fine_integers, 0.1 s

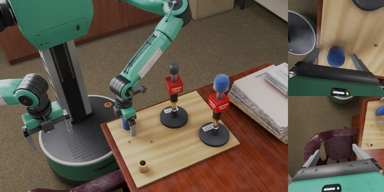R 651 -225 247, 0 0 -100, 0 100 0, 110. L 552 77 25, 1 0 -100, 100 -8 1, 110. Camera 1372 -248 1036, -64 32 -70, 50 86 -6
65087,-22524,24700,-4,31371,52,11000,55200,7695,2529,23111,21266,104,11000

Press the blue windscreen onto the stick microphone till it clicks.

65096,-22515,24690,-2,31373,51,11000,55177,7678,2469,23109,21257,104,11000
